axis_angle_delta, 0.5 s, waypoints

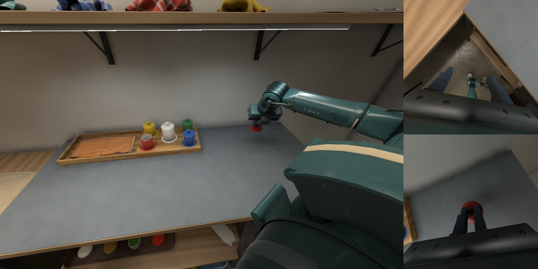R 365 -621 127, 37 -39 -84, -71 -70 2, 14. L 417 239 138, 14 0 -99, 0 -100 0, 80. Base. Head -42 36. Camera 95 -59 486, 60 -54 -59, -67 -74 0

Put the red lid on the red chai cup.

right position: 10.3 16.6 1.4; rotation: 0.01 -0.01 1.00 15.2; gripper: 0.9
left position: 0.0 0.0 0.0
base: 0.0 0.0 0.0
